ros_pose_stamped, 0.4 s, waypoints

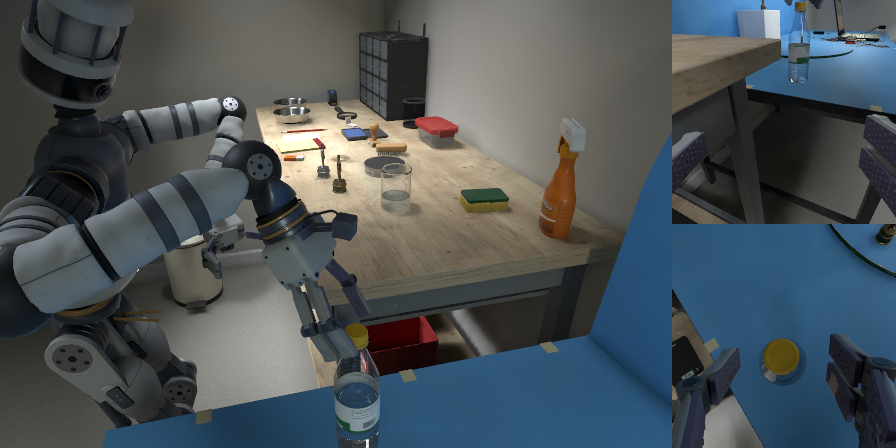R 421 -487 974, 42 -28 -86, -56 -83 -1, 75. L 298 -84 853, 40 -89 -21, -91 -41 -1, 120. Camera 317 -929 1352, 18 87 -45, 98 -22 -3
right_pose: {position: {x: 0.4211, y: -0.4872, z: 0.9741}, orientation: {x: 0.923, y: -0.285, z: 0.250, w: 0.072}}
right_gripper: {position: 0.0750}
left_pose: {position: {x: 0.2978, y: -0.0844, z: 0.8535}, orientation: {x: 0.651, y: -0.424, z: 0.530, w: 0.341}}
left_gripper: {position: 0.1200}

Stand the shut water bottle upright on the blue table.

right_pose: {position: {x: 0.3935, y: -0.4680, z: 1.0393}, orientation: {x: 0.923, y: -0.285, z: 0.247, w: 0.073}}
left_pose: {position: {x: 0.2981, y: -0.0845, z: 0.8531}, orientation: {x: 0.651, y: -0.424, z: 0.530, w: 0.340}}
